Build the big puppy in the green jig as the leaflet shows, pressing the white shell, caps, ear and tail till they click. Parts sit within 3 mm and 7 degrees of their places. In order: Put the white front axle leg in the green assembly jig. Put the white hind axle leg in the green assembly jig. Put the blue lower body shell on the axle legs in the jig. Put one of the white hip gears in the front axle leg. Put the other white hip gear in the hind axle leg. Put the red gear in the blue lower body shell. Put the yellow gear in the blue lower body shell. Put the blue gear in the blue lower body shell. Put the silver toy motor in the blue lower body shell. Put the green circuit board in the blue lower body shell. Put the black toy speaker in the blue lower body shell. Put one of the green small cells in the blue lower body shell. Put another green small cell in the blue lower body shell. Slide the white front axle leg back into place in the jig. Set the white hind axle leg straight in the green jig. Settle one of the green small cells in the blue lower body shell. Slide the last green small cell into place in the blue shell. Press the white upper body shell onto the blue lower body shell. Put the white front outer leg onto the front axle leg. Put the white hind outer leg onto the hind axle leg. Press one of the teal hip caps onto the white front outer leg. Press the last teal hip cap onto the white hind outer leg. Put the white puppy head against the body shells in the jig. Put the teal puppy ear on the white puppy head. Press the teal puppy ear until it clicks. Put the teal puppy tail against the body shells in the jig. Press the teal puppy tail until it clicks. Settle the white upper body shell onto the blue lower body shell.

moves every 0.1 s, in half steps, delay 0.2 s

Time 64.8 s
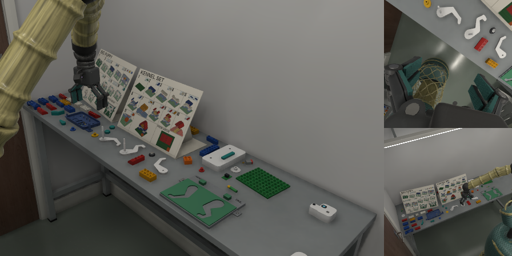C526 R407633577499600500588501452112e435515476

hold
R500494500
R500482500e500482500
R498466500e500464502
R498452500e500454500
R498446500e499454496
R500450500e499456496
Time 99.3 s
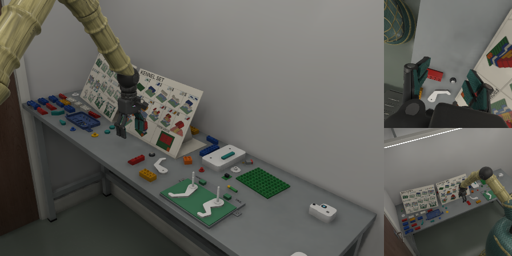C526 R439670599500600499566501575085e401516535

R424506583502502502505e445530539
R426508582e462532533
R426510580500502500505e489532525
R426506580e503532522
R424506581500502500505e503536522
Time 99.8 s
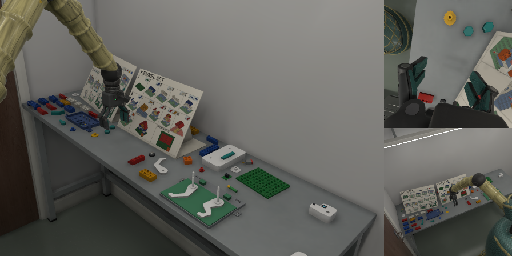C526 R416672624500600499568500573101e386527547

R422508581502502500500e506542525
R424510581502502500505e508546527
R426510582502502502500e505552530
R426512580502502502500e507562531
R424516581e507570533
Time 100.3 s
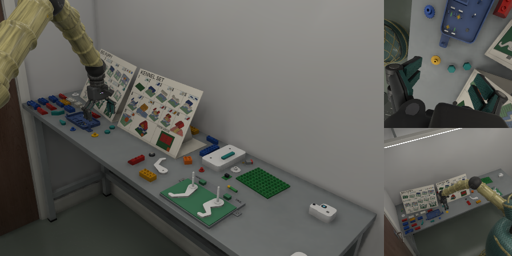C526 R398674644500600499569500572111e387536553

R425518578502502500500e502576534
R432520573e495578532
R440522563e496578530
R457518546502502502500e493560522
R472512531e487540515
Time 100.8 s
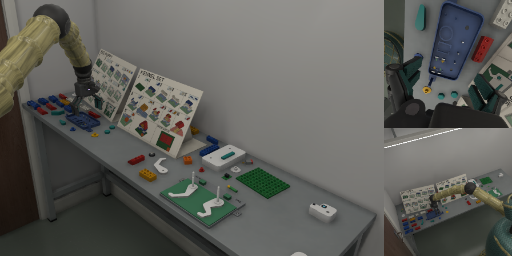C526 R378678665500600499571500571111e386556562

R485506516e490520508
R495500505e497504503
R500500498500500500500e503498497
Re502500500
hold
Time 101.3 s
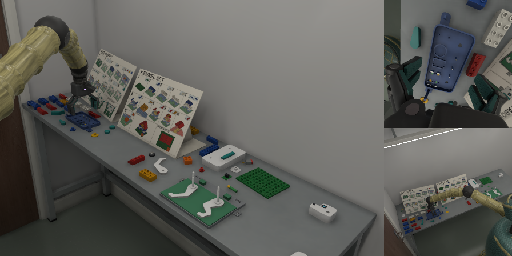C526 R373680671500600500571500570111e384566565

hold
hold
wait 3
R502500500
hold
hold
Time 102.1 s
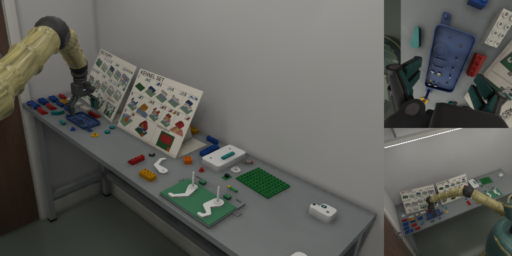C526 R373680671500600499571500570111e384566565

hold
R509508486
R520518471500500500496
R525522466502500500500
R522524469
R514526480
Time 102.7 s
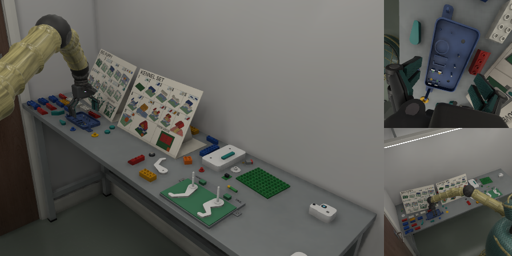C526 R375683668500600499571500570111e386564564

R506530492
R502530498
R500522498
R500510498
hold
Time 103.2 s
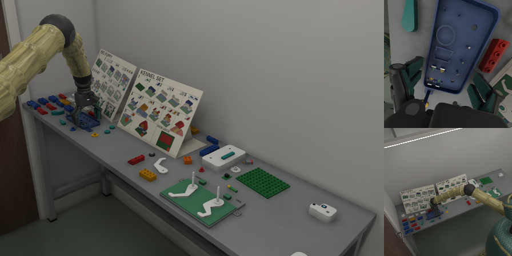C526 R378690663500600500571500570107e389564564

R500500500500500500480
hold
hold
hold
hold
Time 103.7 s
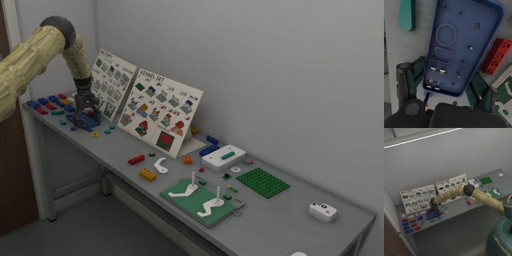C526 R378692663500600500571500570096e389565564

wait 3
R500472500
R502444498500502500500
R513436483500510500500
R525446464500520500500
R544464441500532500500
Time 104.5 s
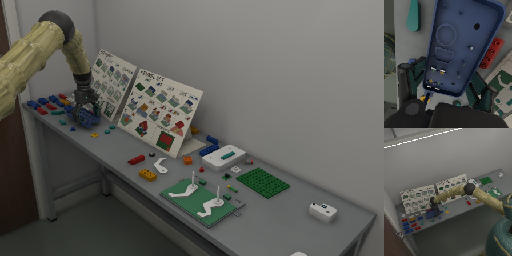C526 R379684663500600500572499569096e389561563

R559480423500542500500
R565486414498546502500
R564486412498548502500
R565488414498548500500
R565488414498548498500
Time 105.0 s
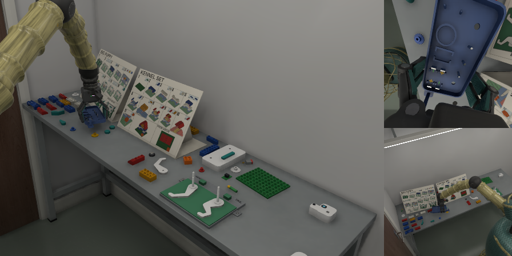C526 R393677644500600501592500539096e394541554

R565488414500548500500
R565486416500548500500
R567486415498548500500
R566488418498548500500
R565488416498548498500
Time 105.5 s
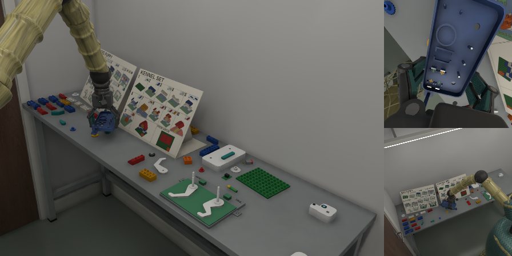C526 R413674618500600501599500489096e399523541

R568486417500548498500
R568488419500548500500
R570490421500550500500
R573490422498550500500
R571490423498548498500
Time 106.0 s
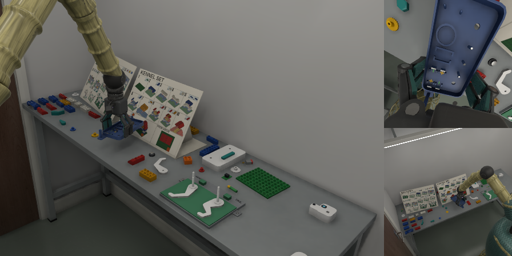C526 R430671598500600501586501449096e403516533

R571490425500548498500
R574490426500550498500
R578492427500552500500
R580494429500550500500
R578494429498550500500
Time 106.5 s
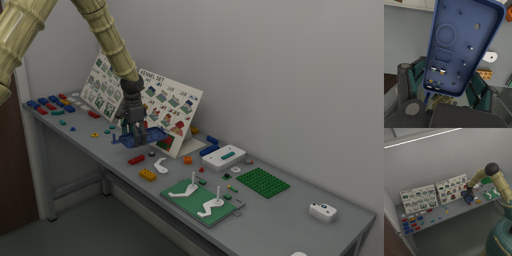C526 R452669575500600500548500412096e412509523

R579494431498552498500
R581494433500552498500
R583496432500552498500
R584498434500550498500
R584498436500550498500
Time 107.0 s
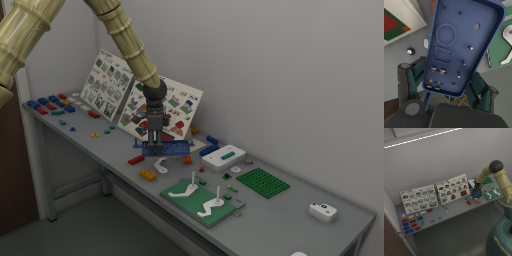C526 R473668557499600500506500400096e419509518

R584498438500552498500
R585500440500552498500
R585500440500552498500
R585500440500550500500e541522489
R574500447500544500500e537520490
